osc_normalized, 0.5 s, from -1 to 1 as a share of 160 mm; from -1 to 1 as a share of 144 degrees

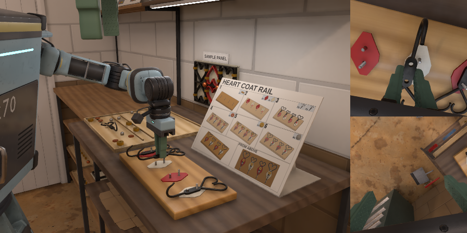R 380 -335 458, 0 0 -100, 0 100 0, 110. L 433 171 73, 0 0 -100, -45 89 0, 18. Base. Camera 453 -714 457, 3 96 -29, 100 -4 -2

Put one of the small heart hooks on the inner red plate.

[0.000, 0.000, 0.000, 0.000, 0.000, 0.000, -1.00, 0.203, -0.238, -0.007, 0.000, 0.000, 0.000, 0.84, 0.000, 0.000, 0.000]
